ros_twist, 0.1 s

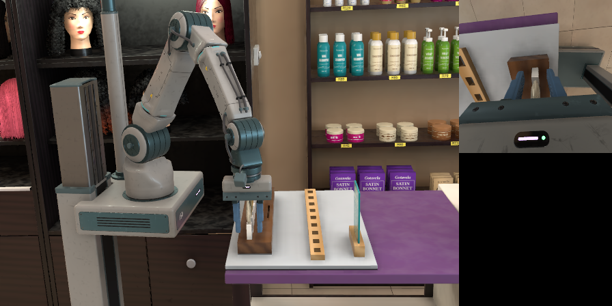R 417 -327 74, 0 -1 -100, -99 -10 0, 40. Base. Camera 659 -1633 632, -20 94 -27, 98 20 -5

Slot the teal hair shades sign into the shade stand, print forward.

twist: {linear: {x: 0.000, y: -0.001, z: 0.147}, angular: {x: 0.00, y: 0.00, z: 0.00}}
gripper: {position: 0.040}
cmd_vel: {linear: {x: 0.000, y: 0.000}, angular: {z: 0.00}}
